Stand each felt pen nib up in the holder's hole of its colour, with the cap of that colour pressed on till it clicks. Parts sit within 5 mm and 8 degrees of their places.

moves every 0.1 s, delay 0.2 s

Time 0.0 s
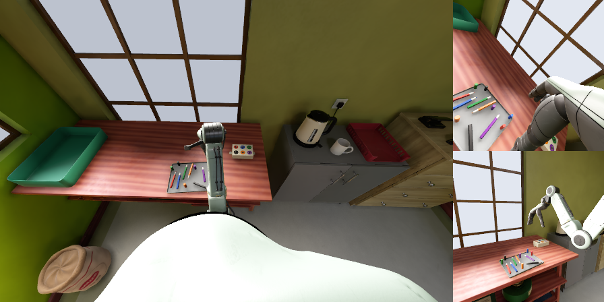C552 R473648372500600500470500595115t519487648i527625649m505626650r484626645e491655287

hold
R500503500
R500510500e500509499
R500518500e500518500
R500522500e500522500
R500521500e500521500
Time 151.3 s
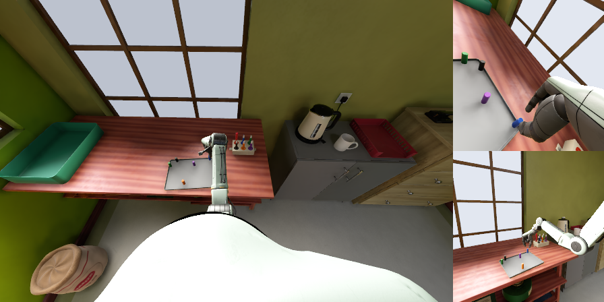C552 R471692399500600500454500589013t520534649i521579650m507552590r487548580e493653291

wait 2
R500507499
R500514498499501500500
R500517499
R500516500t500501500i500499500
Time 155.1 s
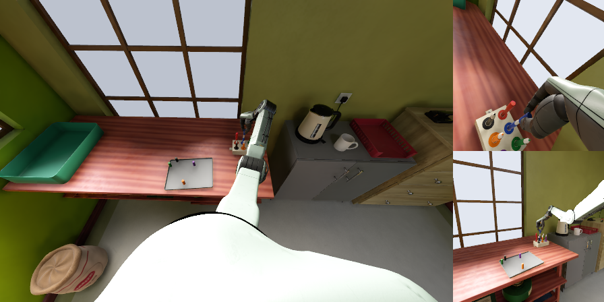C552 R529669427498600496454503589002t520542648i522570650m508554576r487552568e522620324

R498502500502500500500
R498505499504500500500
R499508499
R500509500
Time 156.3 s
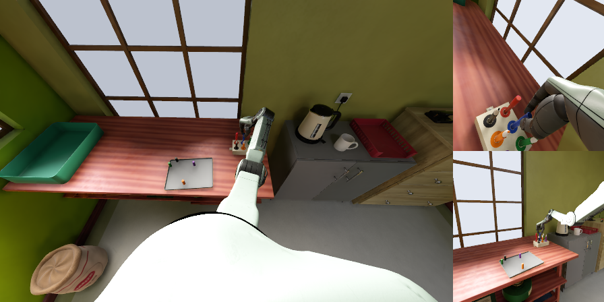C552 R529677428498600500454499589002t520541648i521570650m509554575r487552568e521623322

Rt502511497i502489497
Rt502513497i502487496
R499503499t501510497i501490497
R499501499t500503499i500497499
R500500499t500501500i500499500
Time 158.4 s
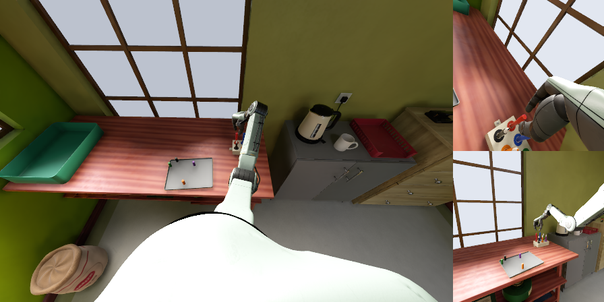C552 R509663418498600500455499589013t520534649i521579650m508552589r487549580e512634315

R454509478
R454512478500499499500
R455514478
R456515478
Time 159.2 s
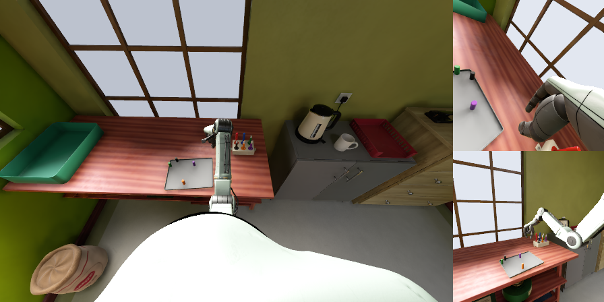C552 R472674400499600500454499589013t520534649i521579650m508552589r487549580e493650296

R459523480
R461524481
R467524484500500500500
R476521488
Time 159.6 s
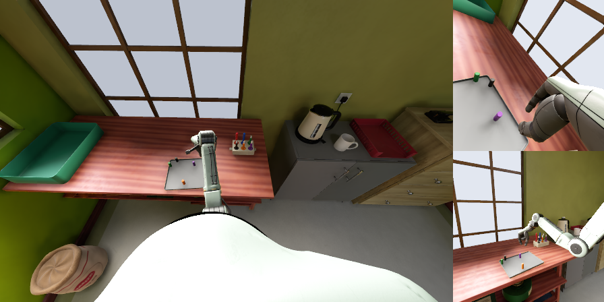C552 R453684392500600500454500589013t520534649i521579650m508552589r487549580e487655287

R486515493
R493510496500500500500
R498506499
R500503500
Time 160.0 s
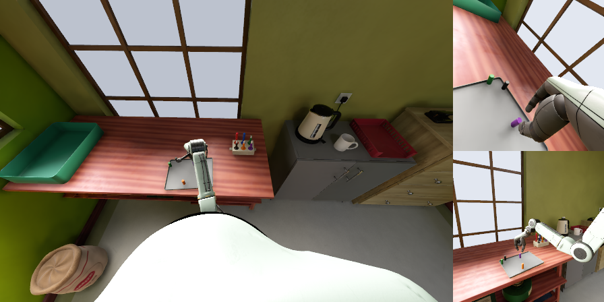C552 R446691388500600500454500589013t520534649i521579650m508552589r487549580e485657282

hold
hold
hold
R500506500
R500512500
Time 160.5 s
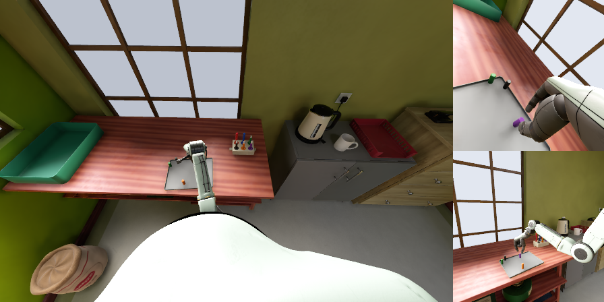C552 R446692388500600500454500589013t520534649i521579650m508552589r487549580e485657282

R500515500
R500515500t500502500i500499500
R500512500t499505500i500496500
R500508500
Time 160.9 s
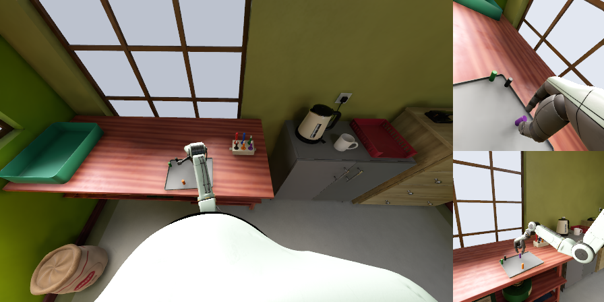C552 R446697388500600500454500589013t520534649i521579650m508552589r487549580e485657281

Rt500505500i501496500
Rt500504500i500496500
Rt500504500i500496500
Rt500504500i500496500
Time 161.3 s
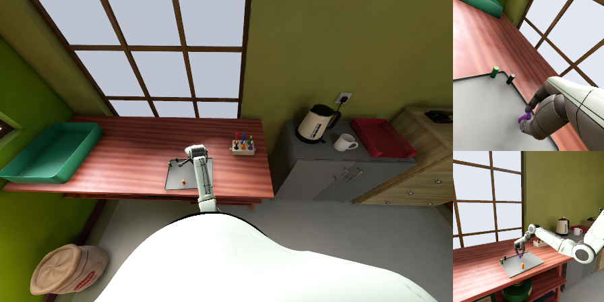C552 R446700388500600500454500589005t519539649i521574650m508552589r487549580e485657281

Rt500503499i500497499
Rt501508497i501492497m500500497r500500497
R501499500t501514495i502486495m500500496r500500496
R506490501t502515495i503485495
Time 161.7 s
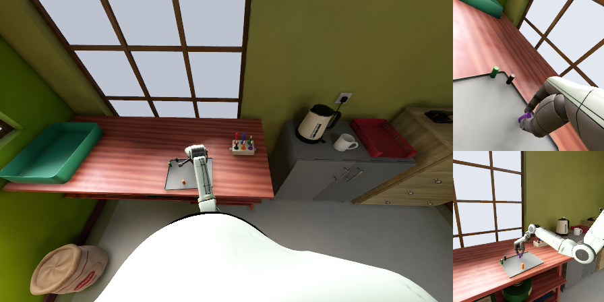C552 R446700388500600500454500589002t519541649i521572650m508552589r487549579e485657281

R512480503t502515495m500500496r500500497
R524473508t502515495i503485495m500500496r500500497
R535471511499499501500m500500496r500500497
R543472513t502516495i502484494m500500496r500501497
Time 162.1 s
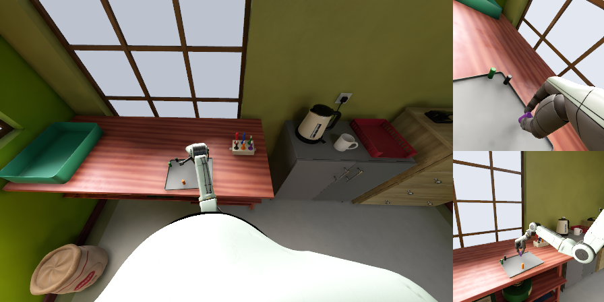C552 R450694389500600501454500589000t519543648i522571650m508552584r487549575e487657283

R545476514m500500496r500501497
R546479514r500501497
R546481513m500501497r500501497
R547482514500500500500
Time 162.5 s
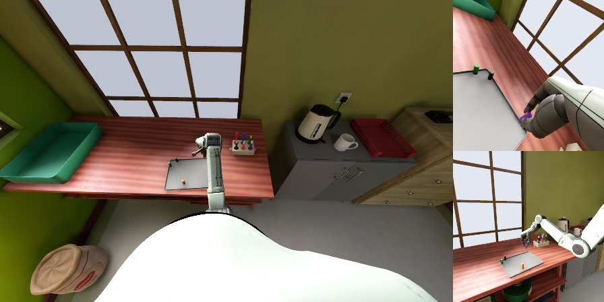C552 R469683395499600500453500588000t519543648i522571650m508553579r487550571e493654290

R548483514t503514496i501486496m500501498r500501498
R548484514t504512496i501488496r500501498
R548485514t504514495i502486495
R548487514500501500500t504516495i503484494
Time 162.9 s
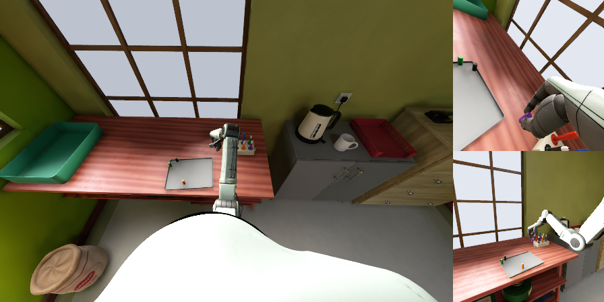C552 R492674401499600500453499588001t519543648i521571650m508554576r487551568e501649298

R548488514t503516495
R549488515500500500500
R550489515
R549491515500500500500
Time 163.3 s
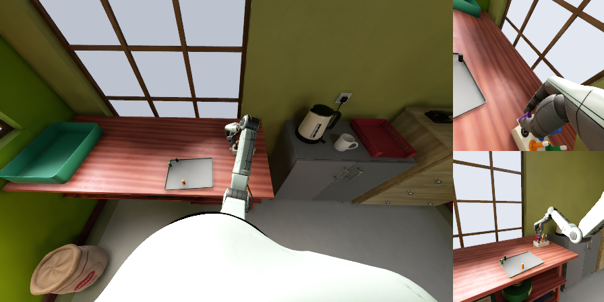C552 R511669407498600500454499589001t520542648i522571650m508554576r487551567e512642306

R548494514
R540497512
R531501509
R519504505501500500500
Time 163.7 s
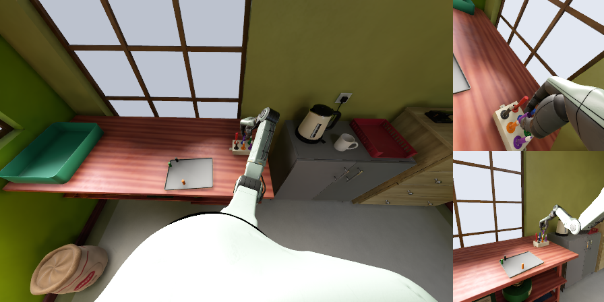C552 R533666413498600499454500589001t520542648i522570650m508554576r487551567e523632313

R509505503
R503504501t503514496i501488496
Rt503508498i500493498
Rt503507498i500495498
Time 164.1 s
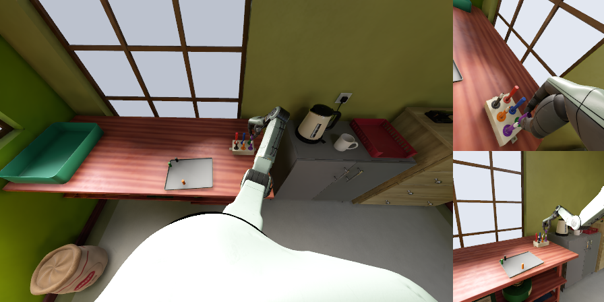C552 R541668415497600500453499588001t520542648i522571650m508554576r487551567e526630314

Rt502507498
hold
Rt500507498i501493498
hold
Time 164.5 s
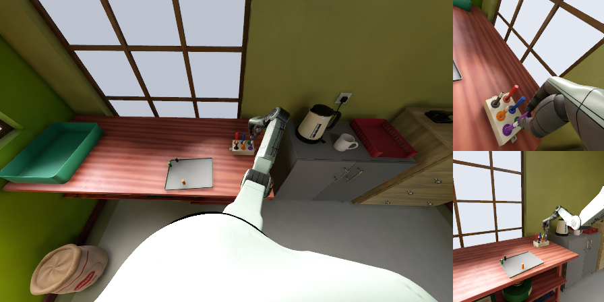C552 R541668415498600500454499589002t521542648i521572650m508554576r487551567e526630314

R500501500i501492498
Rt500508498i501491498
R500504499
R500507498501500499500t500509497i501490497
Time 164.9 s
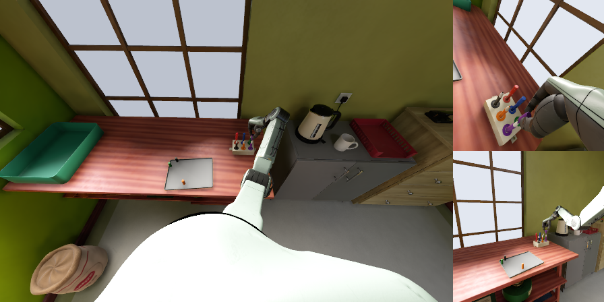C552 R541668415498600500454499589002t521542648i521572650m508554576r487551567e526630314

R500509498t501510497
R500508500501500500500i502489497
R500510500t501511497
R500512500
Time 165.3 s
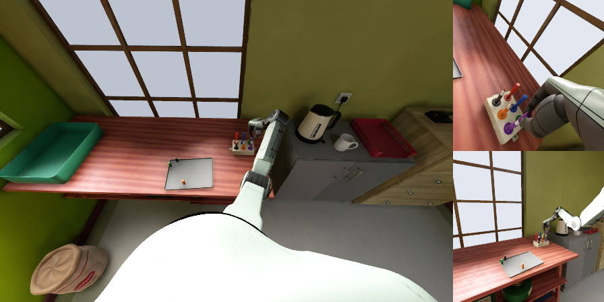C552 R541671415498600501454498589001t520542648i521571650m508554576r487551567e526632313

R500511500i502488496
R500510500t501511497
R500509500t501512497
R500507500
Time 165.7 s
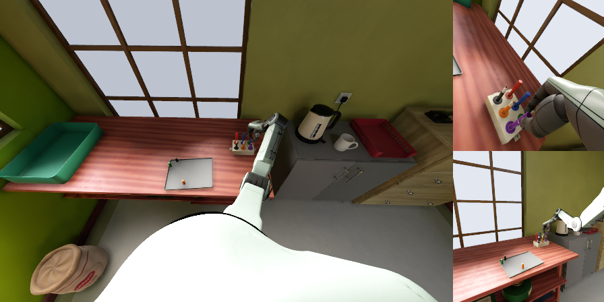C552 R541677415498600501453498589001t520542648i522571650m508554576r487551567e525632312

Rt501514496i501487496
Rt501516495i502485495
Rt502517494i503483494
Ri503483494
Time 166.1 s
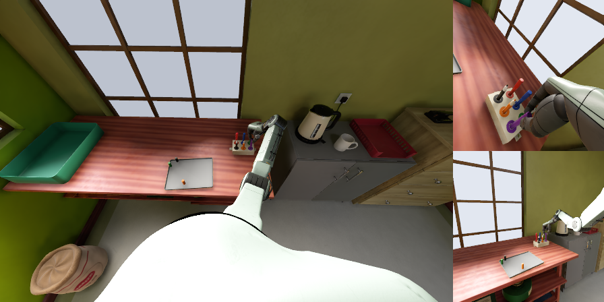C552 R541677415498600502453497588001t520543648i521571650m508554576r487551567e525632312

Rt502512496i502487496
R500503499t500504499i500495499
R500501499t500499500i499500500
Rt500499500i500501500
Rt500499500
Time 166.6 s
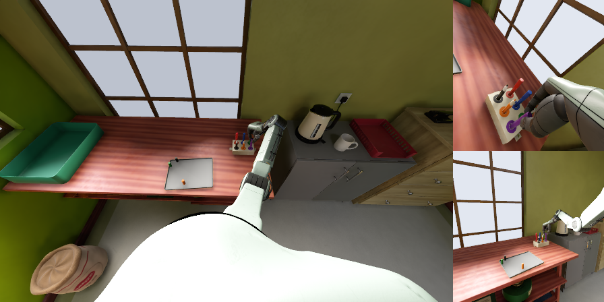C552 R541677415498600502454498589002t520542648i521572650m508554576r487551567e525632312

Rt500499500i500501500
Rt500497500i499503500
Rt500492500i499507499m500500502r500498504
Rt500493500i499506499m500499509r500497507
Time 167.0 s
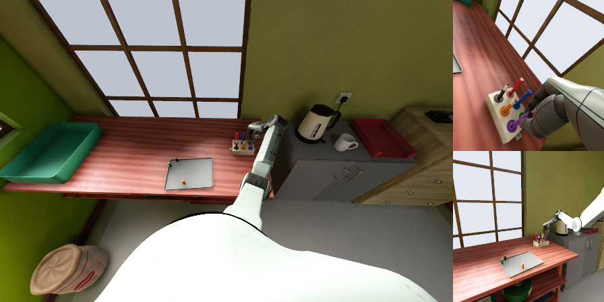C552 R541677415498600501454498589005t520540649i521574650m508554576r487551567e525632312

R499499500t500496500i500503500m500500507r500497508
R499497500m500500504r500499507
R498488499m500498505r500500506
R494479498m500498505
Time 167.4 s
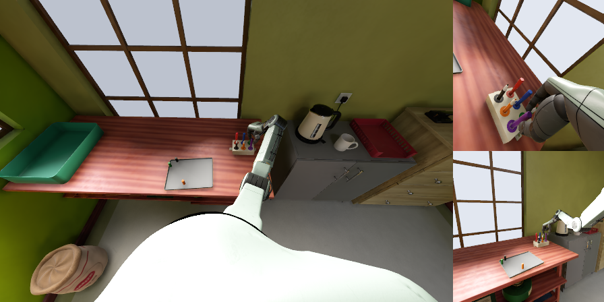C552 R541677415498600501454498589014t520534648i521580650m508553583r487548574e525633312

R476480495
R457487493m499501502
R447494492m499501502
R445498491
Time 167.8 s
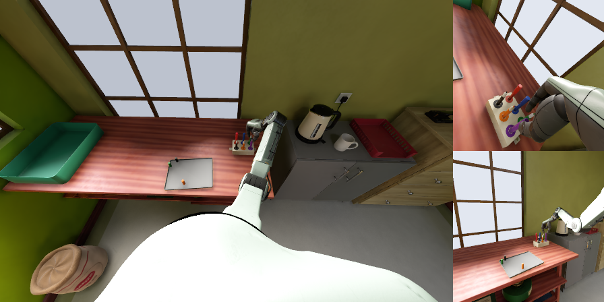C552 R533670413498600502454498589013t520534649i521579650m508551588r487548579e520636310

R446502491499500500500
R448504492
R447506492
R447506492
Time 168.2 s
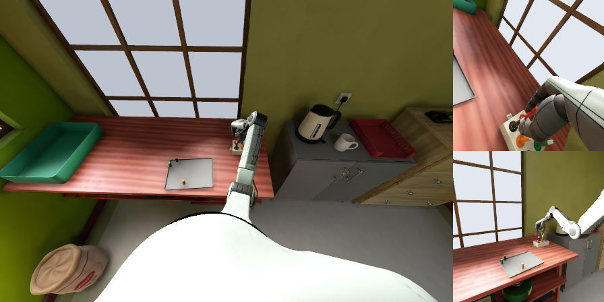C552 R509669410499600501454498589013t520534649i521579650m508552589r487548579e508643305

R447507492
R447508492499500500500
R448508492
R448509492
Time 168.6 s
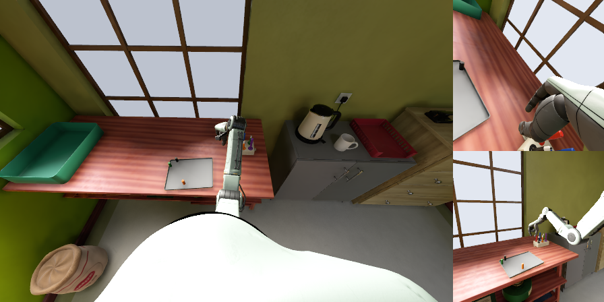C552 R486672406499600501454499589013t520534649i521579650m508552589r487548579e498647301

R448510492500500500500
R447510492
R447511492
R448511492500500500500
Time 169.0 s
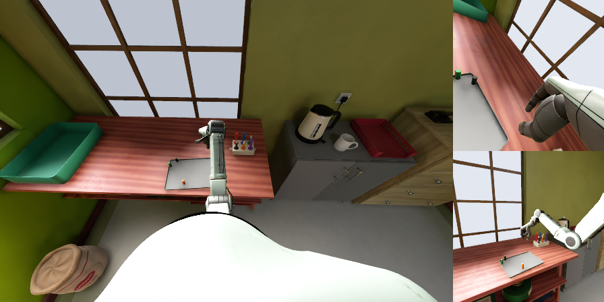C552 R459677402500600500454500589013t520534649i521579650m508552589r487548579e488649298

R449512492
R449513492
R449515492
R451516492500500500500
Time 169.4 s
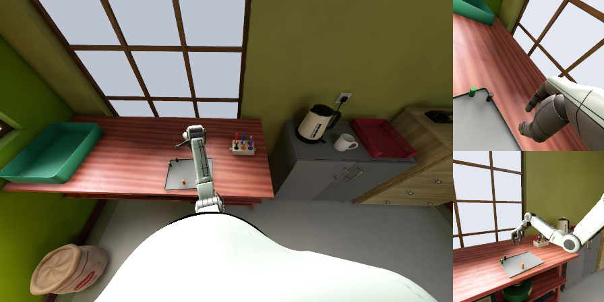C552 R439682399500600500454500589013t520534649i521579650m508552589r487548579e479649295

R460516494
R471514496
R483511497
R492507498
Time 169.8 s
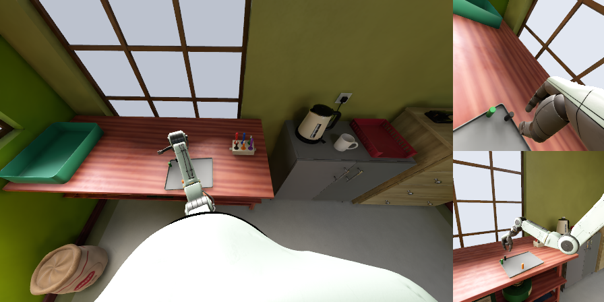C552 R420689396501600499454501589013t520534649i521579650m508552589r487548579e472648295

R497504499
R499502500
R500501500
hold
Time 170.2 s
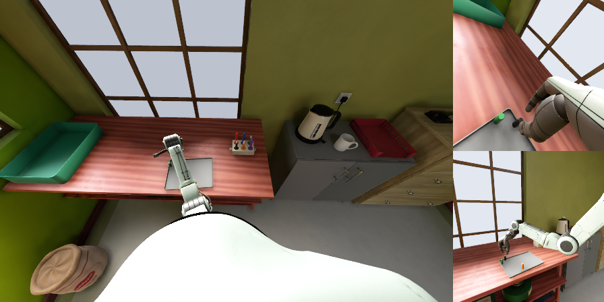C552 R416692396500600500454500589013t520534649i521579650m508552589r487548579e470648295

hold
hold
R501507500
R501514500
R501517500
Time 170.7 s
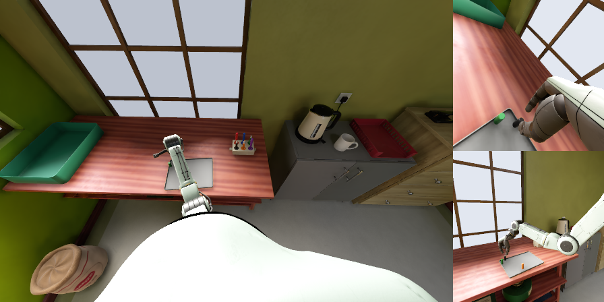C552 R416692396500600500454500589013t520534649i521579650m508552589r487548579e471648294

R501516500t500501500i500498500
R501512499t500504500i500495500
R500507499t500504500i500495500
R500503500t499504500i500495500
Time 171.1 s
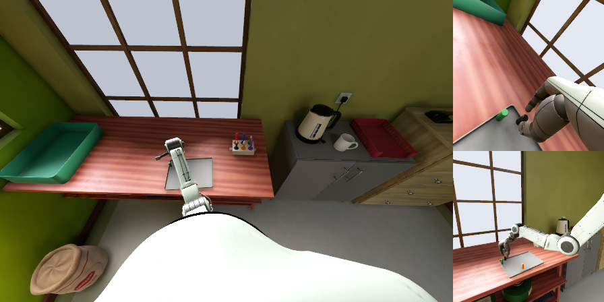C552 R416700396500600500454500589011t520535649i521577650m508552589r487548579e471649294

Rt499504500i500495500
Rt500504500i501495500
Rt500504500i501494500
Rt501503499i501496499
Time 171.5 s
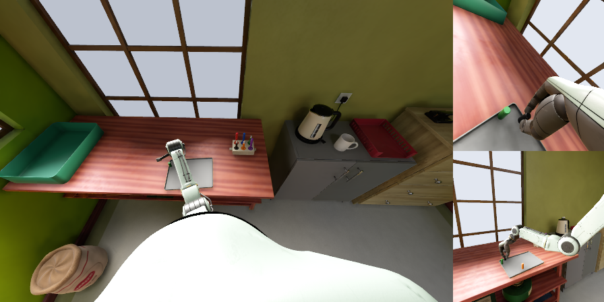C552 R416700396500600500454500589004t519539649i521572651m508552589r487548579e471649294

Rt501509497i501490496m500500497r500501498
R501499500t502516494i503484493m501500496r500500496
R505490501t502517494i503484493
R512479503t502517494i503484494m500500496r500500497
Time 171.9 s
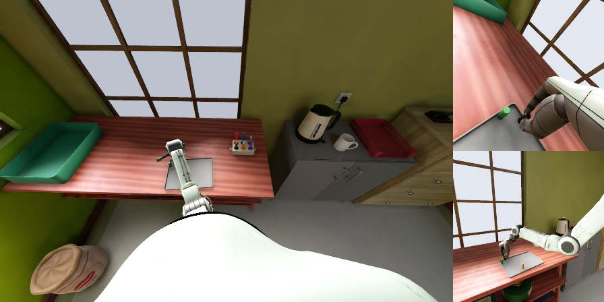C552 R416700396500600500454500589002t520540648i522569650m508552587r487549577e471649294

R526473505500499500500m500500496r500500497
R538471508m500500496r500500497
R546473510499499500500t502516495m500500496r500501497
R548475511499498500500i502483494m500500496r500501497
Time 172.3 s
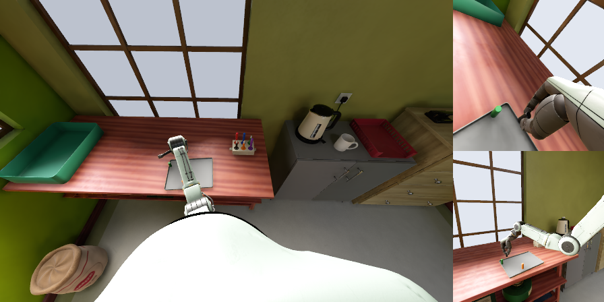C552 R427689398500600500453500588001t520541648i522570650m508552582r487549573e476649295

R549478511
R550481511499499500500m500501497r500501497
R551483511499499500500
R551483511
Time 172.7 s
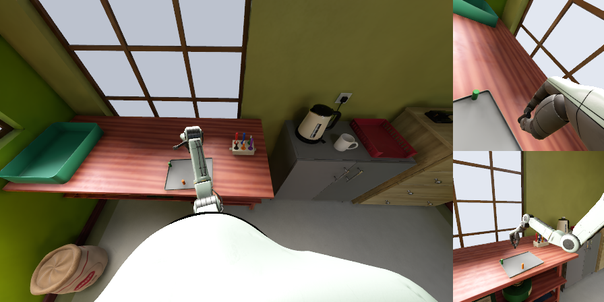C552 R446681402499600500452500588001t520541648i522570650m508552578r487550570e484648298

R551484511500498499500m500501499r500502499
R550485511
R551487511499499500500
R552488511499499500500
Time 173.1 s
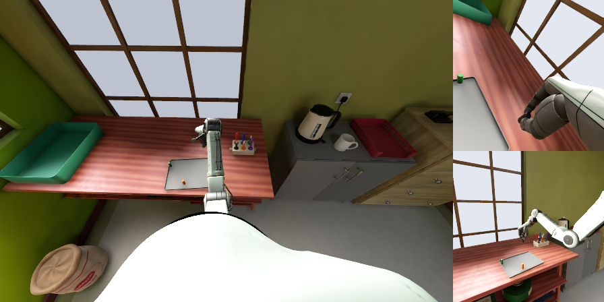C552 R469673407500600500450500586002t520541648i522570650m508554576r487551568e493646303

R552489511
R552490511499499500500
R552491511
R551494511500499499500
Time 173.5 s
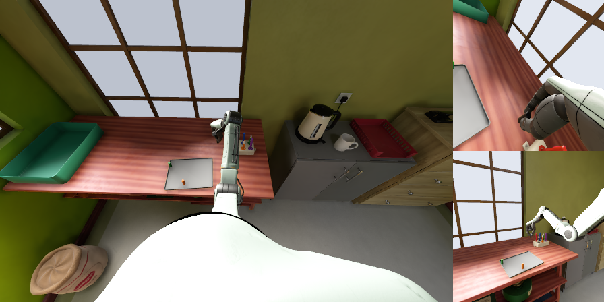C552 R495668412499600498448501585002t520541648i522570650m508554576r487552568e504640310

R542498509
R532501506500499500500
R519504504
R510505502
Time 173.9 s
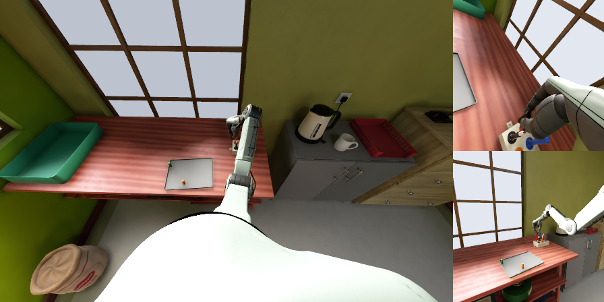C552 R512666415499600498447502585002t520541648i522570650m508554576r487552568e513634315

R503503501
R500502500
hold
hold
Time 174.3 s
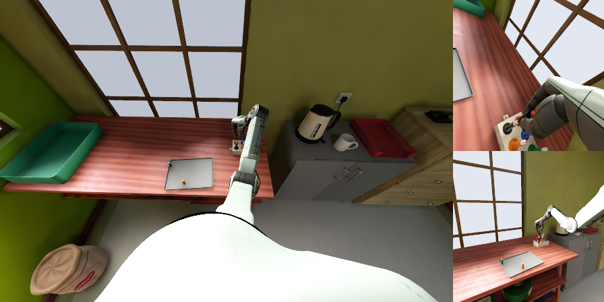C552 R517668416499600498446502584002t520541648i522570650m508554576r487552568e515633315

hold
R500503499501500499500
R499506499
R499508499
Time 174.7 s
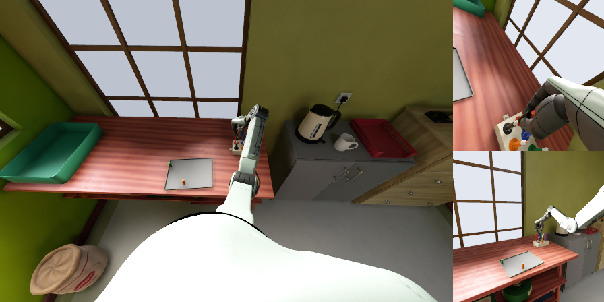C552 R516669416500600498446501584002t520541648i522570650m508554576r487552568e514634314

R499509500
R500511500
R500512500
R500511500
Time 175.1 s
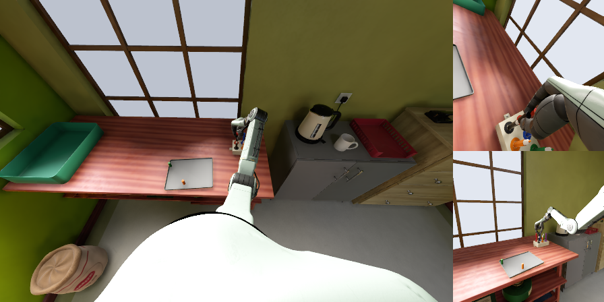C552 R516673416500600498446502584002t520541648i522570650m508554576r487552568e514635313

R500510499
R500509500
R500506500
R500504500
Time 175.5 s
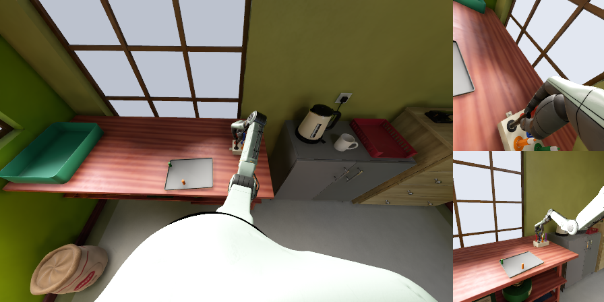C552 R516677416500600499446501584002t520541648i522570650m508554576r487552568e514636313

hold
hold
R500501499t501512497i502487496
R500500499t500504499i500496499
R500500500t500500499i500501500
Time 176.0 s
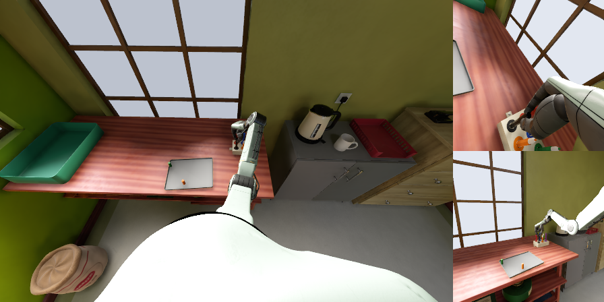C552 R516677416500600499446501584002t520541648i522570650m508554576r487552568e514636313

Rt500500499
Rt500499500i500501500
hold
Rt500497500i499503499
Rt500495500i499507499m500499503r500498503
